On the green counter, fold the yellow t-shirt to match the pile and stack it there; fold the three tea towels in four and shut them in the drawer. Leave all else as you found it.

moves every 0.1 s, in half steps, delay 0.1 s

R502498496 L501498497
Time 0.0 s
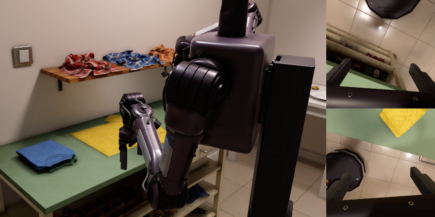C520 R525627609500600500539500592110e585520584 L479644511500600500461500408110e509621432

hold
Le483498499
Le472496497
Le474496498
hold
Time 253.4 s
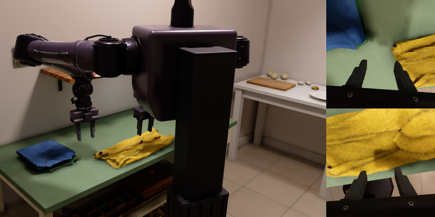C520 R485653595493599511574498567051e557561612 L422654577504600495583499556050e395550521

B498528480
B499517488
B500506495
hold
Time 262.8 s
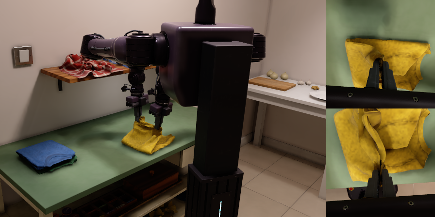C520 R502655618488599510568501574006e571565640 L478654637506600494567501574005e433556583

B507487500
hold
hold
hold
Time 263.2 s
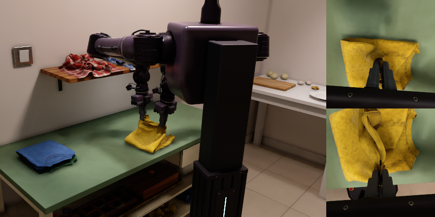C520 R505655622488599510568500574006e576565646 L481654641506600494567500574005e438556589

hold
hold
hold
hold
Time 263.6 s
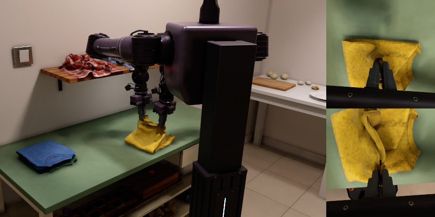C520 R505655622488599510568500574006e575565646 L481654641506600494567500574005e438556589

hold
hold
hold
R503502501498500501500 L504502502498500501500
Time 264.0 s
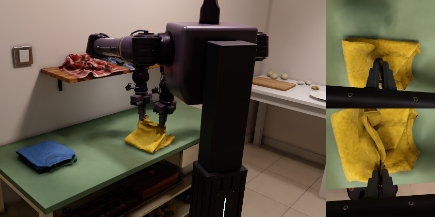C520 R505655622488599511568500574006e576565646 L481654641506600494567500574005e438556589

R505506504498500504500 L509506506497500502500
R509510506496500505500 L512510511498500504500
R512514507495500503500 L514514515498502504500
R513518508495500503500 L515518516498502504500
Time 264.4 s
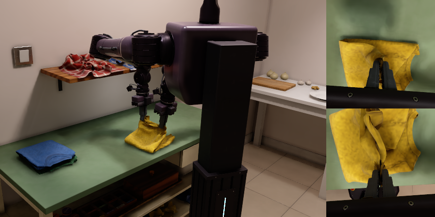C520 R506657623486599508568503574006e578566646 L482656643505600492567503574005e441557592

R512520511496500505500 L517520518498500504500
R511520509496498505500 L515520516498500504500
R510520508496498505500 L514520515498500504500
R507520507496500505500 L510520512498500504500
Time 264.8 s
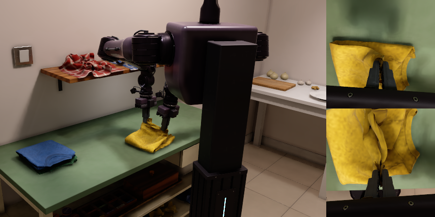C520 R508662626483598505567508574006e584568647 L485661647502599490568506573005e448559597

R506520506 L509520511498500504500
R506522506497500502500 L510522508498500504500
R507522507495500503500 L509524506
R504522507496500505500 L507524507499500503500
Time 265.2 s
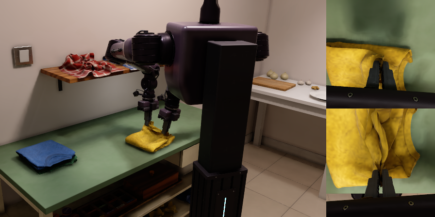C520 R509667627481598502567511573006e588570647 L488666649500599488568509573005e455562600

R505522504 L507522507498500504500
R505520504498500504500 L507520507498502504500
R502516503496500505500 L505518504498502504500
R501512502 L504512499498500504500
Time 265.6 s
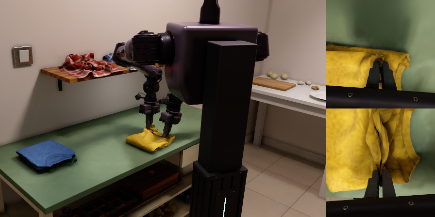C520 R510672629478598500567515573006e591573646 L489671652497599486568512572005e462566603

R502508499497498502500 L502506499
hold
L499500498
hold
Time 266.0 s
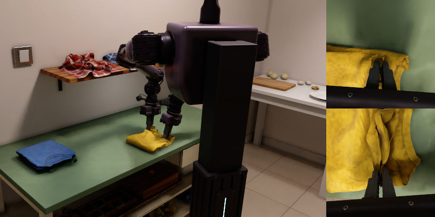C520 R510673629477597498566517573006e592574646 L489673652496599485568513572005e466567603

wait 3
L499498496
L498500494
hold
hold
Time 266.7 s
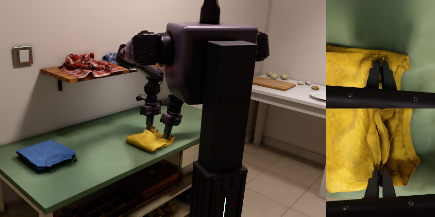C520 R510673629477597498566517573006e593574646 L489673652496599485568513572005e466567603

hold
R503498501503502498500e492492503 L500498500503500501500
R507498503508502497500 L499498503507500500500
R511500505511500495500 L502498506512500500500
R513500506511500495500 L503500508513500498500
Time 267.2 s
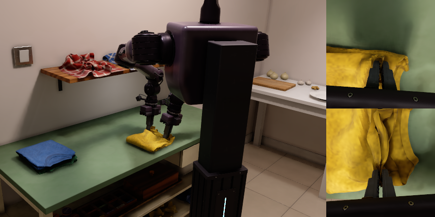C520 R511673630478598501566515573006e592573646 L489673652496599488568512573005e464567603

R513498506511500495500 L503500508511500498500
R513498506508502495510 L504498507511500498510
R509500503505502497506 L506498506507500500507
R508500504502500499517 L505498504503500501518
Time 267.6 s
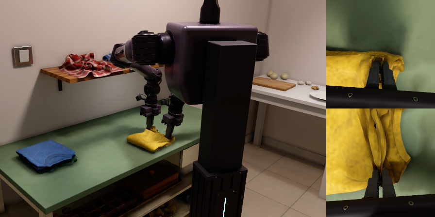C520 R514673631482598508567506574006e591572646 L490673655497600496568504573005e460567601

R508500504 L506500506
R507498507500500500521 L509500506500500500528
R510500508 L509500506
R510500508500500500513 L509498506500500500531
